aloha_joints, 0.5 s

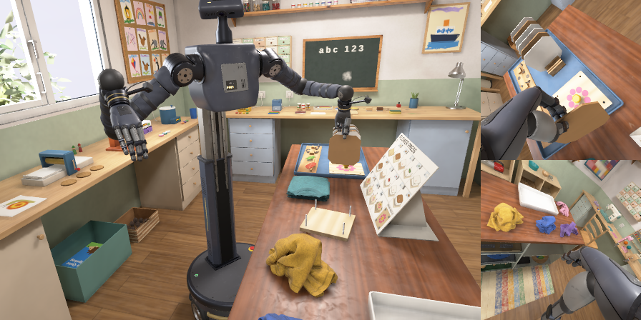R joints -23 47 56 123 67 -93 -4, 345 -504 370, 0 0 -100, 100 0 0, 96, tips 15 -12 123, 21 106 124, 4 106 125, -13 107 122, -28 104 102. L joints -36 59 29 113 53 -100 131, 294 524 204, 21 -32 -92, 55 -74 38, 0, tips 15 -40 124, 24 -54 125, 7 -54 125, -10 -43 56, -22 -42 51. Torso joints 871. Base. Camera 1216 -719 629, -79 52 -34, 56 82 -5
[-0.633, 1.034, 0.510, 1.967, 0.927, -1.751, 2.287, 0.00, 0.015, -0.040, 0.124, 0.024, -0.054, 0.125, 0.007, -0.054, 0.125, -0.010, -0.043, 0.056, -0.022, -0.042, 0.051, -0.394, 0.824, 0.982, 2.153, 1.178, -1.617, -0.068, 1.00, 0.015, -0.012, 0.123, 0.021, 0.106, 0.124, 0.004, 0.106, 0.125, -0.013, 0.107, 0.122, -0.028, 0.104, 0.102, 0.871, 0.000, 0.000, 0.000]

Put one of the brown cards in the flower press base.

[-0.285, 0.994, 0.152, 1.997, 0.995, -1.683, 2.433, 0.00, 0.016, -0.055, 0.118, 0.022, -0.046, 0.122, 0.006, -0.047, 0.121, -0.010, -0.043, 0.055, -0.022, -0.042, 0.051, -0.394, 0.824, 0.982, 2.153, 1.178, -1.617, -0.068, 1.00, 0.015, -0.012, 0.123, 0.021, 0.106, 0.124, 0.004, 0.106, 0.125, -0.013, 0.107, 0.122, -0.028, 0.104, 0.102, 0.871, 0.000, 0.000, 0.000]
